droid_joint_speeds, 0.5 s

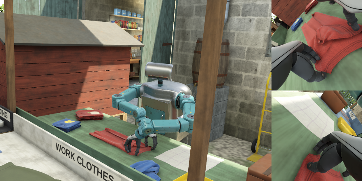R joints 98 -11 -91 73 87 -52 -7, 440 223 17, 0 -1 -100, 0 100 -1, 39, tips 15 19 124, 21 74 126, 5 73 126. L joints 91 46 -77 76 113 -71 -63, 588 220 18, 0 0 -100, -6 100 0, 39, tips 15 -19 124, 21 -74 125, 4 -73 124. Torso joints 168. Base. Camera 1670 1322 718, -68 -70 -20, -72 69 6

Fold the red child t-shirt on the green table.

[0.00, 0.02, 0.00, 0.03, -0.01, 0.00, 0.01, 0.68, 0.001, 0.003, -0.001, 0.000, -0.008, -0.001, 0.000, -0.006, -0.002, 0.00, -0.01, 0.00, 0.00, 0.00, 0.00, 0.01, 0.67, 0.001, -0.009, 0.001, 0.000, 0.005, 0.001, 0.000, 0.007, -0.002, 0.000, 0.000, 0.000, 0.000]
